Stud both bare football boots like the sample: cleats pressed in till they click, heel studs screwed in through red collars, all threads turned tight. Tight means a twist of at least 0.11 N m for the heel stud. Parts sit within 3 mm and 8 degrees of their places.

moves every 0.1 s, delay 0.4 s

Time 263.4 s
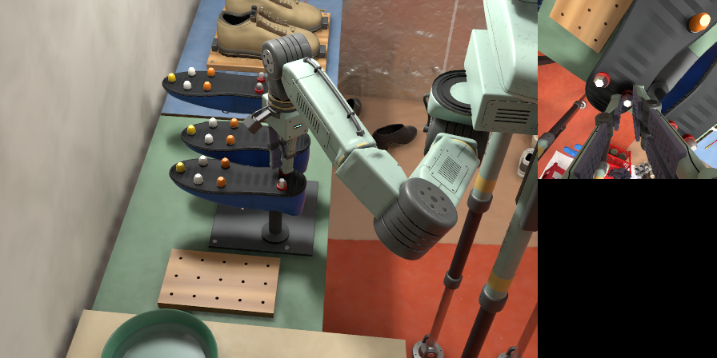C545 R506730489500600500458500591014e552689414

R500500500500551500500
R500500500500543500500e489519500
R500500500500525500500
hold
hold
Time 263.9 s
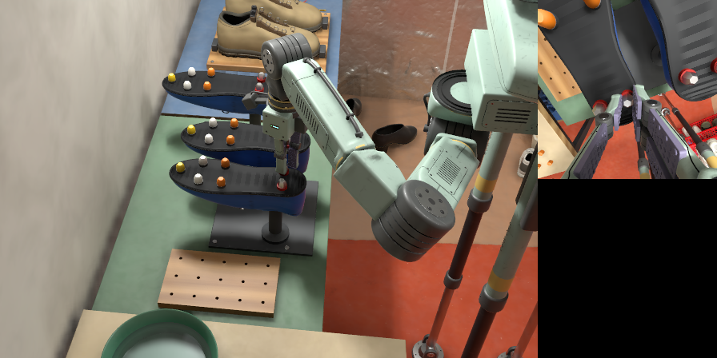C545 R506730489500600500555500583014e552690414

hold
R500500500500500500510
R500500500500500500508
hold
hold
R500500500500488500500
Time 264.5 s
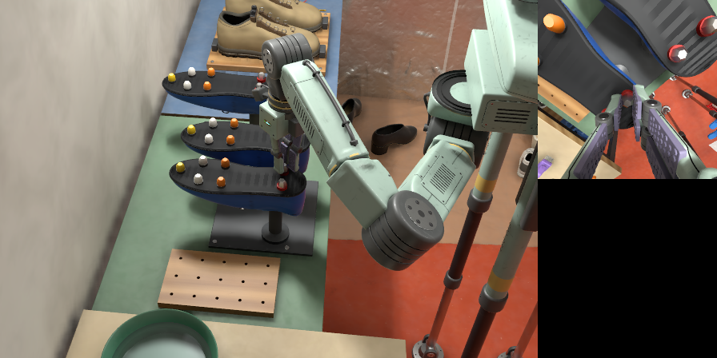C545 R506730489500600500578500563014e549696414

R500501500500465500500e510483500
R500500500500449500500e515473501
R500500500500444500500e517470502
R500500500500443500500e518470503
R500500500500443501500e514477504
